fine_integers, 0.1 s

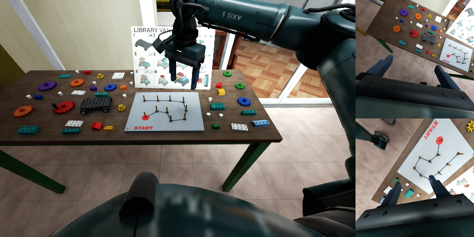R 513 -115 210, 0 1 -100, 75 66 0, 73. L 369 401 422, 57 1 -82, 0 -100 -1, 110. Base. Head -11 47. Camera 107 -15 477, 67 -13 -73, -20 -98 0
51264,-11499,21047,-12966,-28606,-81,7300,36854,40112,42227,-29919,17,-9267,11000,0,0,0,-1964,8241

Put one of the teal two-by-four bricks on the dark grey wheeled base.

51797,-13430,20947,-15302,-27455,51,7300,36876,40120,42226,-29930,17,-9228,11000,0,0,0,-1964,8242
